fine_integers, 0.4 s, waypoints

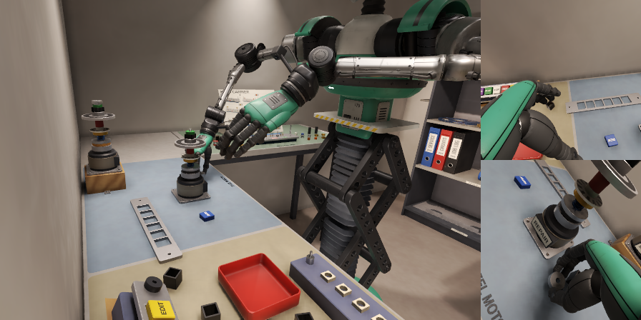R 453 -261 37, -1 1 -100, 86 50 0, 22, tips 16 28 124, 24 66 125, 6 65 125, -10 43 55, -22 42 51. L 506 135 252, 13 -46 -88, -97 -26 0, 96, tips 15 12 123, 21 -106 124, 4 -106 125, -13 -107 122, -28 -104 102. Base. Camera 798 660 408, -46 -83 -31, -88 47 5
45272,-26103,3680,-15580,-27139,-39,2250,1564,2796,12433,2357,6553,12487,646,6539,12455,-978,4315,5550,-2203,4164,5109,50639,13457,25192,22077,-16932,5689,9600,1504,1197,12309,2110,-10565,12424,396,-10618,12530,-1255,-10690,12154,-2815,-10438,10222,0,0,0

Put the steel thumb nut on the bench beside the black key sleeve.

45410,-26182,1764,-15754,-27142,-46,772,1636,4485,12000,2252,5872,12327,621,5670,12098,-986,4332,5515,-2138,4080,5178,50622,13456,25187,22075,-16934,5692,9600,1502,1197,12309,2112,-10565,12424,394,-10618,12530,-1256,-10690,12154,-2817,-10437,10222,7,-15,-1
